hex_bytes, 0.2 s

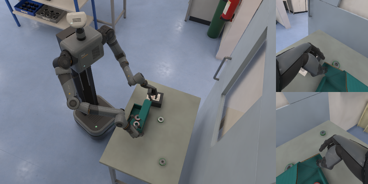R 100 1553 685, 54 70 46, 38 28 -88, 17, tips 17 23 123, 26 69 125, 6 44 75, -13 40 66. L 204 1549 982, 16 69 -70, -85 -27 -46, 14, tips 17 -26 124, 26 -69 125, 6 -44 75, -13 -40 67. Base. Camera 1712, 4 83 56, 100 -5 0

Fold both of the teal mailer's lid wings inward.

8277AD84A800800800DEE8008168007FE7E980080080080080080080082684B845800800800E928017E28007FD81C800800800800800800800800800800
